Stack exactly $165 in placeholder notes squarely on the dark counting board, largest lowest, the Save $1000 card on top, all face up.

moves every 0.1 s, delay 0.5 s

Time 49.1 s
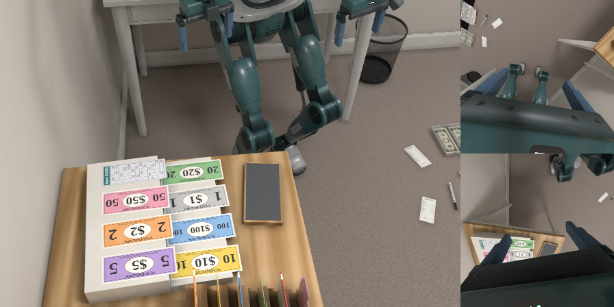C549 R486693507500600501589500546110e433622558 L582701520500600501411500455110e640655567

hold
B502501499
B506504495
B512508490
B518512485
B524515481
B529519477
B534522473
B539525469
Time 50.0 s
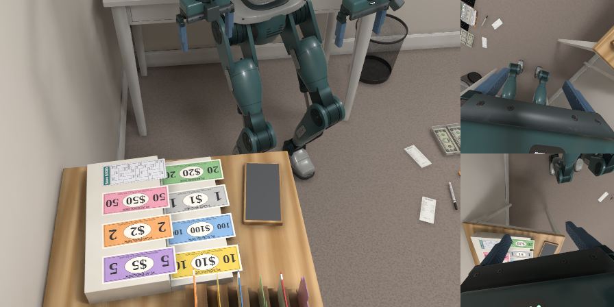C549 R486693507500600501589500545110e434622558 L583701519500600501410500456110e641655566

B544527465
B548529462
B551531459
B553533457
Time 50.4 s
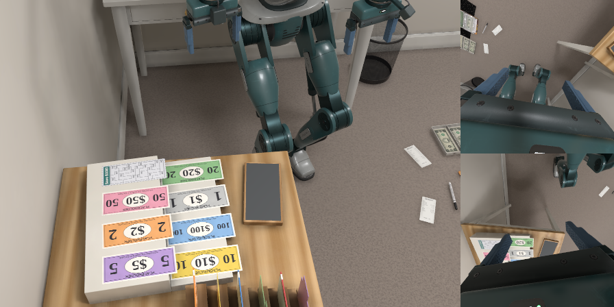C549 R491693504500600501592499539110e441622558 L588701509500600501408500461110e648655554

B556534455
B558535454
B559536453
B559536453
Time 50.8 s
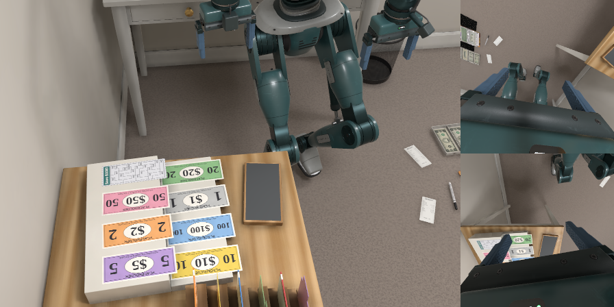C549 R499693497500600501596500529110e454622557 L596701492500600501404500471110e660655532

B559536453
B558535454
B556534455
B554533457
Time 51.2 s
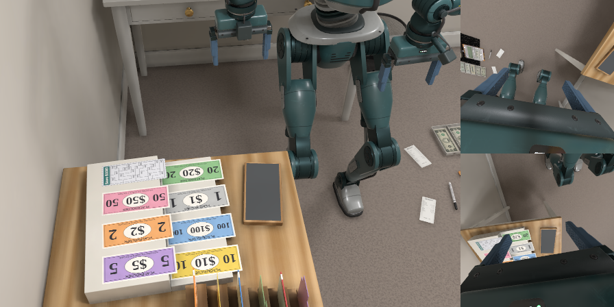C549 R507693488500600501599500516110e471622553 L603701470500600501401500485110e672655501

B551532459
B548530461
B544527465
B540524468
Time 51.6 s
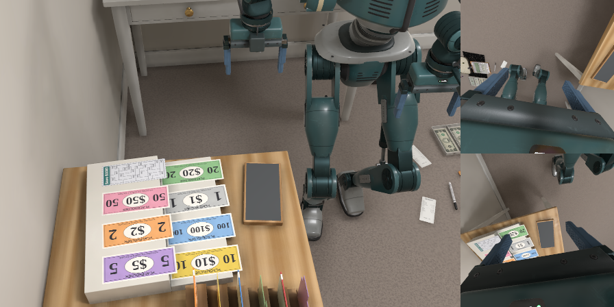C549 R515693477500600501600500501110e488622547 L607701446500600501400500499110e679655467

B535522472
B529519476
B523516481
B518512485
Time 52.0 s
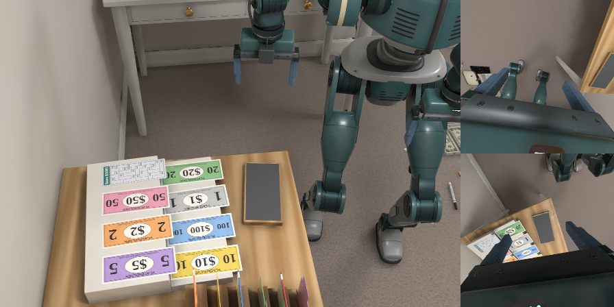C549 R520693468500600501599500489110e503622540 L608701425500600501401500511110e682655436

B513508490
B507504494
hold
hold
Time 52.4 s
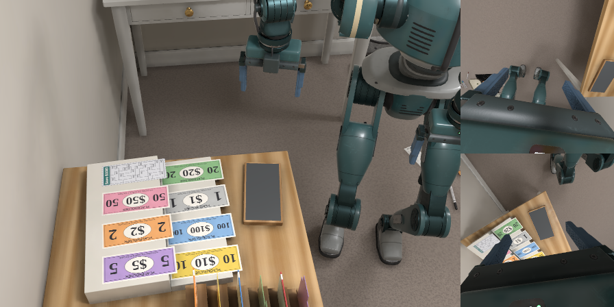C549 R523693461500600501598500481110e512622534 L607701411500600501402500519110e681655414

hold
hold
hold
hold
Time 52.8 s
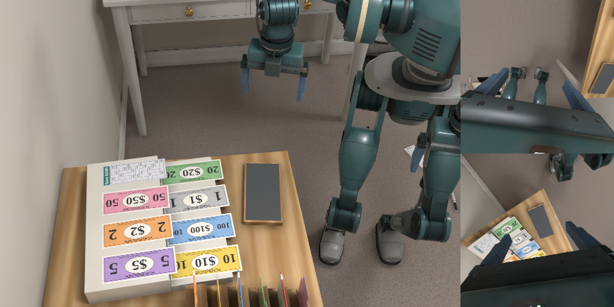C549 R524693458501600501598500478110e515622531 L606701406500600501402500522110e681655406

hold
Re490514502
Re481529502
Re479535501
R500501501e480537499
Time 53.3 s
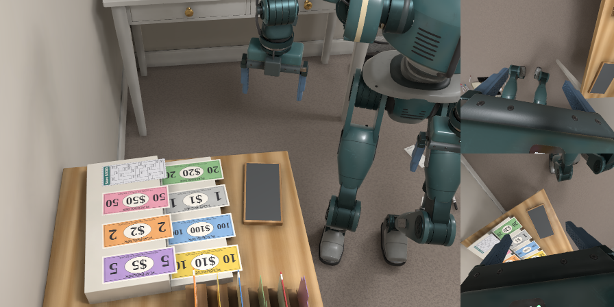C549 R524693459501600501598500479110e515622531 L606701407500600501402500522110e681655406

Re482538497
Re484537494
Re486536492
Re489531492
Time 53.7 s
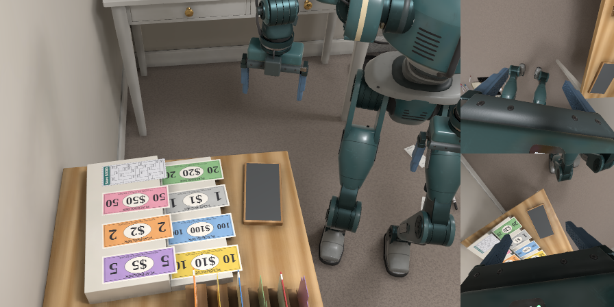C549 R524693459501600501598500479110e511628532 L606701407500600501402500522110e681655406

R500501501501501499500e492527491
Re494522493
R500500500500500500500e495520493
Re497514493
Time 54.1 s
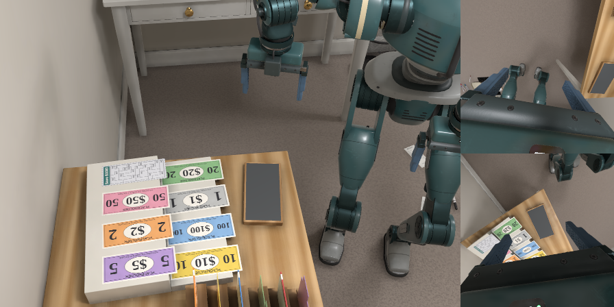C549 R523693459500600500598500479110e504644531 L606701407500600501402500522110e681655406

Re497511496
R500501501
Re498507497
hold
